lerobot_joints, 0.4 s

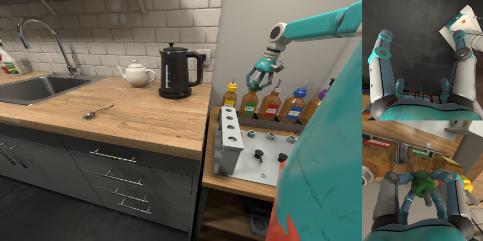R joints -2 80 0 55 92 -78 -36, 296 -761 211, 16 8 -98, 99 -2 16, 38, tips 0 -25 123, 26 0 122, 0 26 123, -25 0 123. L joints 66 59 -59 89 -96 92 -48, 507 315 291, 0 0 -100, 0 -100 0, 126, tips 0 73 123, 73 0 123, 0 -73 123, -73 0 123. Torso joints 560. Base. Head -47 33. Camera 137 -65 415, 57 -61 -54, -73 -68 0
{"right_j1.pos": -2.1, "right_j2.pos": 79.8, "right_j3.pos": 0.4, "right_j4.pos": 55.2, "right_j5.pos": 91.9, "right_j6.pos": -77.7, "right_j7.pos": -36.0, "right_grip.pos": 30, "right_thumb_x.pos": 0.0, "right_thumb_y.pos": -25.2, "right_thumb_z.pos": 122.6, "right_index_x.pos": 25.8, "right_index_y.pos": 0.0, "right_index_z.pos": 122.4, "right_middle_x.pos": 0.0, "right_middle_y.pos": 26.4, "right_middle_z.pos": 122.6, "right_ring_x.pos": -25.3, "right_ring_y.pos": 0.0, "right_ring_z.pos": 122.6, "left_j1.pos": 65.8, "left_j2.pos": 59.0, "left_j3.pos": -59.3, "left_j4.pos": 89.0, "left_j5.pos": -95.6, "left_j6.pos": 91.5, "left_j7.pos": -48.1, "left_grip.pos": 100, "left_thumb_x.pos": 0.0, "left_thumb_y.pos": 72.7, "left_thumb_z.pos": 123.1, "left_index_x.pos": 72.8, "left_index_y.pos": 0.0, "left_index_z.pos": 123.1, "left_middle_x.pos": 0.0, "left_middle_y.pos": -72.8, "left_middle_z.pos": 123.1, "left_ring_x.pos": -72.8, "left_ring_y.pos": 0.0, "left_ring_z.pos": 123.1, "t1.pos": 560.2, "forward.pos": 0.0, "left.pos": 0.0, "turn_left.pos": 0.0, "pan.pos": -47.1, "tilt.pos": 33.0}

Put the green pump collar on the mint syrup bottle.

{"right_j1.pos": -1.9, "right_j2.pos": 79.6, "right_j3.pos": 0.3, "right_j4.pos": 55.0, "right_j5.pos": 91.8, "right_j6.pos": -77.6, "right_j7.pos": -36.2, "right_grip.pos": 37, "right_thumb_x.pos": 0.0, "right_thumb_y.pos": -30.1, "right_thumb_z.pos": 122.6, "right_index_x.pos": 30.7, "right_index_y.pos": 0.0, "right_index_z.pos": 122.6, "right_middle_x.pos": 0.0, "right_middle_y.pos": 31.1, "right_middle_z.pos": 123.0, "right_ring_x.pos": -30.4, "right_ring_y.pos": 0.0, "right_ring_z.pos": 122.9, "left_j1.pos": 65.8, "left_j2.pos": 59.0, "left_j3.pos": -59.3, "left_j4.pos": 88.9, "left_j5.pos": -95.6, "left_j6.pos": 91.5, "left_j7.pos": -48.1, "left_grip.pos": 100, "left_thumb_x.pos": 0.0, "left_thumb_y.pos": 72.7, "left_thumb_z.pos": 123.1, "left_index_x.pos": 72.8, "left_index_y.pos": 0.0, "left_index_z.pos": 123.1, "left_middle_x.pos": 0.0, "left_middle_y.pos": -72.8, "left_middle_z.pos": 123.1, "left_ring_x.pos": -72.8, "left_ring_y.pos": 0.0, "left_ring_z.pos": 123.1, "t1.pos": 560.2, "forward.pos": 0.0, "left.pos": -0.1, "turn_left.pos": 0.0, "pan.pos": -47.0, "tilt.pos": 33.0}
